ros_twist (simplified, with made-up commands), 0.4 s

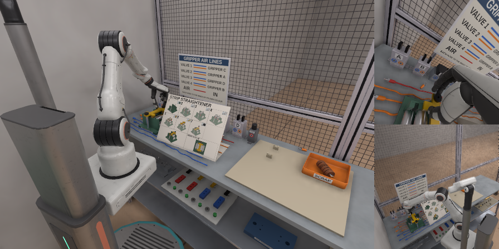R 680 175 142, -1 -1 -100, 85 -53 0, 44, tips 19 33 177, 33 96 178, 9 101 179, -14 57 94, -30 55 84. Base. Camera -408 -561 640, 80 39 -45, 43 -90 -2

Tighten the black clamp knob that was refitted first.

twist: {linear: {x: 0.017, y: -0.116, z: 0.001}, angular: {x: 0.00, y: 0.01, z: 0.73}}
gripper: {position: 0.036}
thumb: {thumb_x: 0.002, thumb_y: 0.007, thumb_z: 0.001}
index: {index_x: 0.000, index_y: -0.003, index_z: 0.000}
middle: {middle_x: 0.000, middle_y: -0.005, middle_z: 0.000}
ring: {ring_x: 0.000, ring_y: 0.000, ring_z: 0.000}
little: {little_x: -0.002, little_y: 0.000, little_z: 0.002}
cmd_vel: {linear: {x: 0.002, y: 0.000}, angular: {z: -0.001}}
